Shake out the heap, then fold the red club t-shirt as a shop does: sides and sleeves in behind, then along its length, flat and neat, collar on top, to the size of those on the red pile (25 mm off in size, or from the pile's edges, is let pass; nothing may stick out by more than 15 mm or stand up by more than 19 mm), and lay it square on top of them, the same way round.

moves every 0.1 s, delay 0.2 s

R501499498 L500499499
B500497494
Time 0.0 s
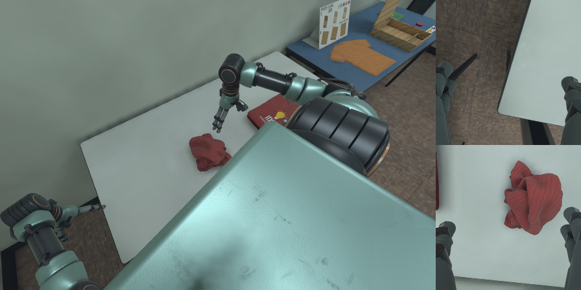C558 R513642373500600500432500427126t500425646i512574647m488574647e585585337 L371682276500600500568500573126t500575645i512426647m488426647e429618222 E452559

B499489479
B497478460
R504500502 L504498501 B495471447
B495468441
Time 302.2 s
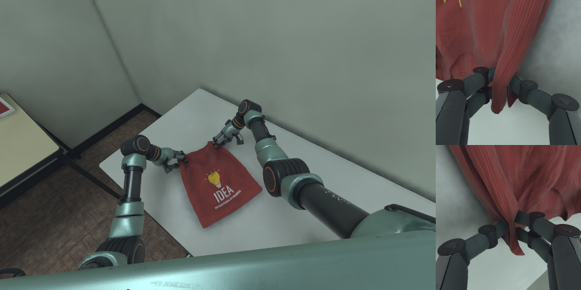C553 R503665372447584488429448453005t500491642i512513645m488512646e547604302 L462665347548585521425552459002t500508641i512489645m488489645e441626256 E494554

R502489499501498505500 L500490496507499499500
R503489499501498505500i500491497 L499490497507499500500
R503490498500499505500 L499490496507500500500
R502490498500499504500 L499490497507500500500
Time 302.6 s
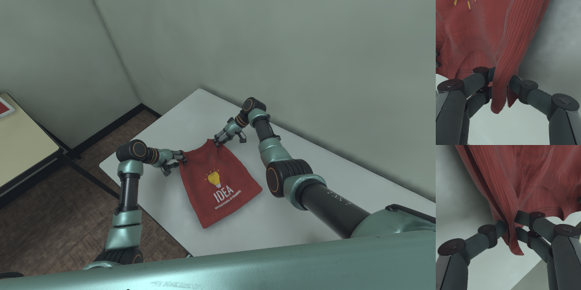C553 R504661372442580487434444451005t500491643i512513645m488512646e549605301 L462661346548582531426557463002t500508641i512489645m488489645e441628251 E494554

R501494498500499503500t500509496 L500494498505500500500
hold
L501499499
hold
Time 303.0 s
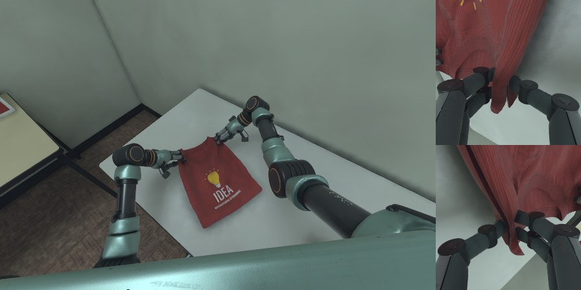C553 R505659372438577486438440450005t500491643i512513646m488512646e551606301 L461658346548580537426559468002t500508641i512489645m488489645e441628246 E494554

L500499499
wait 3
R502492498501500501500 L500493497502500500500
R503486497502499502500 L501486496504500499500
R503483496503499503500 L501482495506500499500
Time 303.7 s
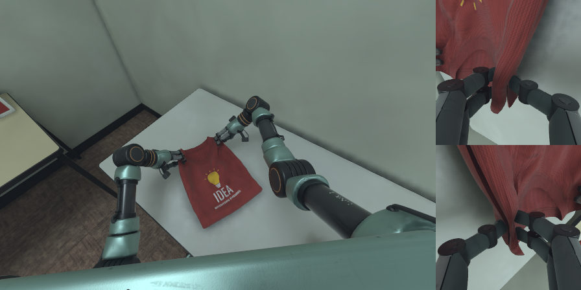C553 R505659372438577486438440450005t500491643i512513646m488512646e551605301 L461658345548580537426559468002t500508641i512489645m488489645e441628246 E494554

R502483496503498503500 L501483495506500499500
R502483496503498503500 L501484495506500500500
R503483497502498503500 L501484496505500499500
R503484497502499503500 L501484495505500499500t500480489
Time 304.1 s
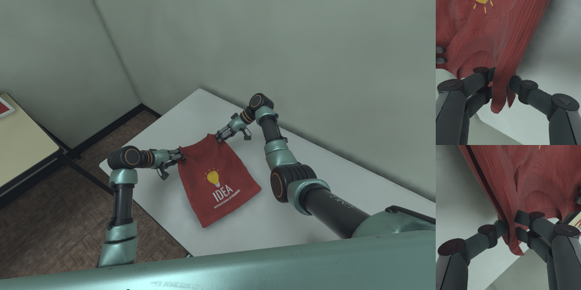C553 R506652371435575488441440446005t500491643i512513646m488512646e552608299 L462652344548576544427563472002t500508641i512489645m488489645e440629243 E494554

R503483497502499504500 L501484495506500499500
R503483496503499504500 L501483495506500500500
R503483496503498503500 L501483495506500500500i500520491m500520491
R502484496502498503500m500491496 L501484495505500499500t500480488
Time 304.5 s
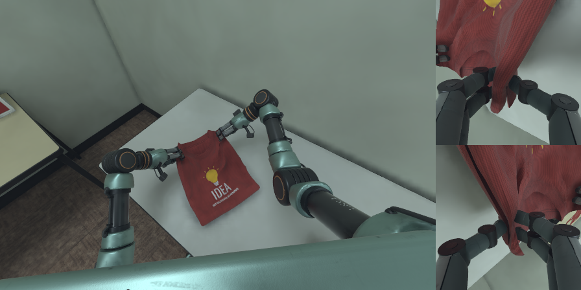C553 R507645370432572489445439443005t500491643i512513646m488512646e554610297 L462645342549572550428565477002t500507641i512489645m488489645e440629239 E494554

R502483497502498503500 L500484495505500499500m500520490
R503484497502499503500 L500484496506500499500t500479488
R503483497503499503500 L501483496506500499500m500520490
R502483497504499503500 L501483496505500500500i500521490
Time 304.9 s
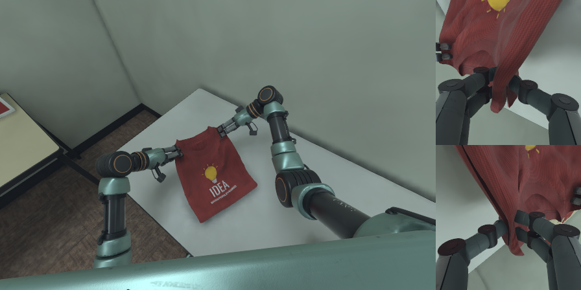C553 R508639369429570490449439440005t500491643i512513646m488512646e556610296 L462639341549567555428567482002t500508641i512489645m488489645e439629236 E494554

R501482497505500503500 L501483497504500500500
R501482497505501502500 L500482497504501500500m500521490
R500482497505501502500 L500482497504501500500
R500482497505500502500 L500482497504501500500
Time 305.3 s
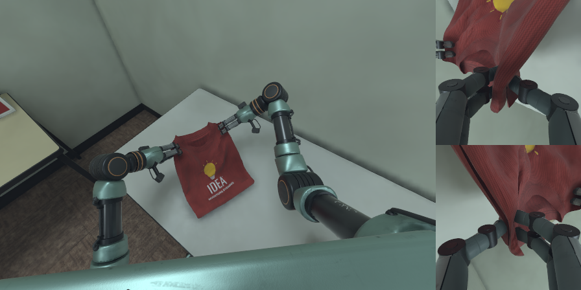C553 R508633368427568493451440436005t500491643i512513646m488512646e557612295 L463633340550564559429569486002t500507642i512489645m488489645e439629234 E494554

R501482497505500502500 L500483497504501500500
R501482498505501502500 L500483497504501500500
R500482497506501502500 L500482498504501500500
R500482497506500502500 L500482498504501500500
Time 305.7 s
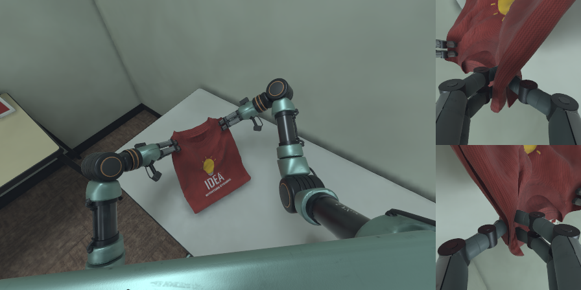C553 R508625367425566499452444432005t500491643i512513646m488512646e559613293 L462625339551560562428569491002t500508642i512489646m488489645e437629234 E494554

R501482497505500502500 L500482497504501500500
R501482498505501502500 L500482497504501500500
R501482497505501502500 L500482497504501500500
R501482497505501502500 L500482497503501500500
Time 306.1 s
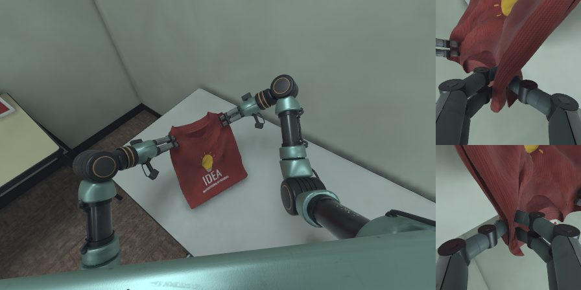C553 R508618367423564505453449428005t500491643i512513646m488512646e560614292 L462618339551556565428570496002t500508642i512489646m488489645e434629235 E494554

R501482497506500502500 L500482498503501500500
R501482498505501502500 L500482500503502500500
R501483499504502502500 L500483502
R501483500503502502500 L499483502501502501500
